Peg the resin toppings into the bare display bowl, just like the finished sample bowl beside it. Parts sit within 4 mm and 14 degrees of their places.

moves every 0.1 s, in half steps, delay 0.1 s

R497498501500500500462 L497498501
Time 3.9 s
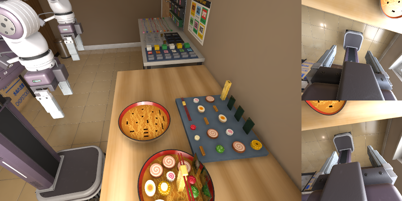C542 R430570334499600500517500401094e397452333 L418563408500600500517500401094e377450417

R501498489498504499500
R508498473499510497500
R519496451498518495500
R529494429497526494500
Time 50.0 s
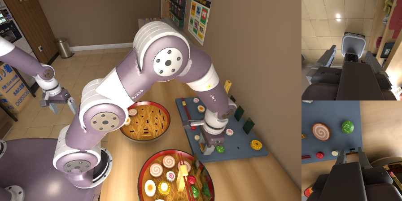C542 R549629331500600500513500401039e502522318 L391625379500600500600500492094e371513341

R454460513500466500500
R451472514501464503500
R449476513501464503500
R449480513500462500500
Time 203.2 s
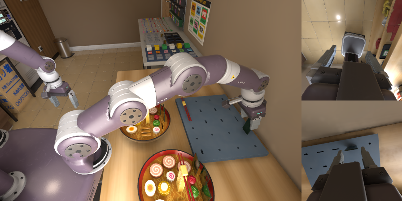C542 R601622356533594504511500401056e519545333 L390621387500600500600500491094e368513346

R498506499
hold
hold
R497498498501500498460
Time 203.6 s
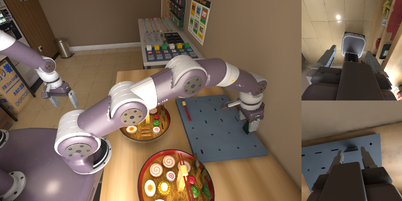C542 R601625356533594504511500401056e520546333 L390621387500600500600500491094e368513346

R497498498501500498460
R498496499500500500460
R498496499500500500490
R498494499500500500490
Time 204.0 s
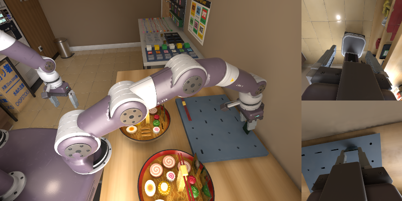C542 R601624356534594504511500401039e520546333 L390621387500600500600500491094e368513346

R498476499500500500490
R494456499
R476442498
R453434499
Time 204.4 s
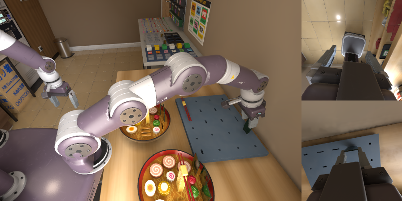C542 R600619356534594504511500401039e517540333 L390621387500600500600500491094e368513346

R426436497
R407442498
R398450498
R394456497
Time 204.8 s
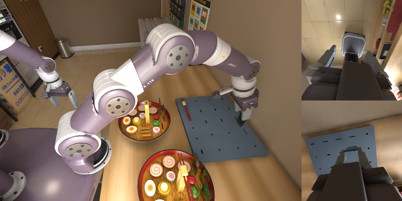C542 R587607356535594504511500401039e507525331 L390621387500600500600500491094e368513346

R394458497
R392460497
R389464497
R391466498
